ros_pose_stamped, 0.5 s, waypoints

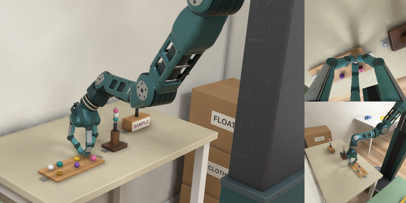R 574 -61 32, 0 0 -100, -80 -59 1, 9, tips 0 -12 152, 11 7 152, -12 7 152. Base. Camera -578 921 740, 63 -71 -33, -73 -68 7
pose: {position: {x: 0.5745, y: -0.0613, z: 0.0322}, orientation: {x: 0.893, y: -0.450, z: -0.002, w: 0.002}}
gripper: {position: 0.0094}
thumb: {thumb_x: 0.0000, thumb_y: -0.0117, thumb_z: 0.1520}
index: {index_x: 0.0115, index_y: 0.0066, index_z: 0.1520}
middle: {middle_x: -0.0121, middle_y: 0.0070, middle_z: 0.1519}
base: {forward: 0.0000, left: 0.0000, turn_left: 0.000}

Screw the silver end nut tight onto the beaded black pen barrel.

pose: {position: {x: 0.5762, y: -0.1028, z: 0.1307}, orientation: {x: 0.953, y: -0.304, z: 0.000, w: 0.001}}
gripper: {position: 0.0000}
thumb: {thumb_x: 0.0000, thumb_y: -0.0063, thumb_z: 0.1493}
index: {index_x: 0.0033, index_y: 0.0021, index_z: 0.1474}
middle: {middle_x: -0.0039, middle_y: 0.0024, middle_z: 0.1474}
base: {forward: -0.0001, left: 0.0000, turn_left: 0.000}
